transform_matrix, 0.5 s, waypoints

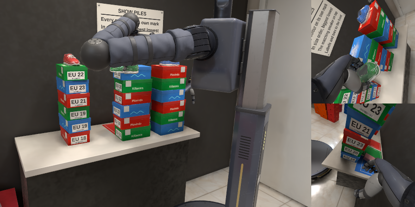R 371 -427 133, -17 6 -98, 56 83 -5, 72, tips 15 3 124, 21 90 125, 4 90 125, -12 91 121, -28 92 108. L 428 139 397, 26 11 -96, -41 91 0, 41, tips 16 -18 124, 21 -75 126, 4 -72 125, -13 -70 122, -28 -70 109. Base. Camera -298 1041 508, 52 -82 -23, -84 -54 4
right matrix: -0.810 0.561 -0.174 0.371 0.560 0.826 0.057 -0.427 0.176 -0.051 -0.983 0.133; gripper: 0.072; thumb: 0.015 0.003 0.124; index: 0.021 0.090 0.125; middle: 0.004 0.090 0.125; ring: -0.012 0.091 0.121; little: -0.028 0.092 0.108
left matrix: -0.876 -0.407 0.258 0.428 -0.391 0.913 0.112 0.139 -0.281 -0.003 -0.960 0.397; gripper: 0.041; thumb: 0.016 -0.018 0.124; index: 0.021 -0.075 0.126; middle: 0.004 -0.072 0.125; ring: -0.013 -0.070 0.122; little: -0.028 -0.070 0.109
base: 0.000 0.000 0.000

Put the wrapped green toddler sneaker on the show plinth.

right matrix: -0.810 0.560 -0.174 0.371 0.560 0.827 0.056 -0.427 0.175 -0.052 -0.983 0.133; middle: 0.004 0.091 0.125; ring: -0.013 0.091 0.121; little: -0.027 0.093 0.108
left matrix: -0.956 0.107 0.273 0.418 0.103 0.994 -0.031 0.193 -0.275 -0.002 -0.961 0.249; gripper: 0.026; thumb: 0.015 -0.032 0.122; index: 0.021 -0.067 0.124; middle: 0.004 -0.069 0.124; ring: -0.013 -0.067 0.121
